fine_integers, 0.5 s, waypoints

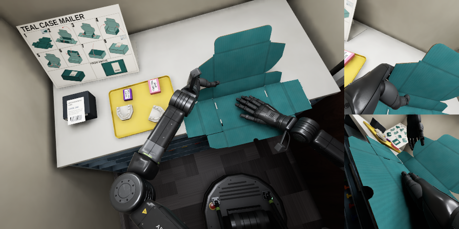R 471 -16 815, 25 20 -95, 72 62 32, 30, tips 55 104 74, 27 144 96, 4 154 100, -18 145 96, -39 122 87. L 609 148 989, 17 -85 -50, -88 -36 31, 43, tips 15 -18 124, 21 -75 126, 4 -77 125, -12 -77 121, -27 -79 109. Base. Camera 235 286 1704, 33 5 -94, -13 -99 -10
47090,-1559,81549,12390,26961,4417,3007,5536,10392,7415,2662,14364,9602,387,15434,10009,-1777,14452,9572,-3939,12166,8700,60938,14763,98929,19381,-10731,8215,4329,1526,-1770,12403,2128,-7522,12552,400,-7676,12480,-1239,-7681,12133,-2746,-7932,10943,0,0,0

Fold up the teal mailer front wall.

46717,-1769,80613,12499,27251,3808,1507,5516,10326,7501,2661,13941,10069,589,14494,11052,-1767,14597,9565,-4006,12309,8430,55304,14737,99711,18966,-15213,8390,4267,1537,-1758,12405,2126,-7406,12453,403,-7681,12476,-1241,-7639,12130,-2732,-7997,10952,-4,17,1
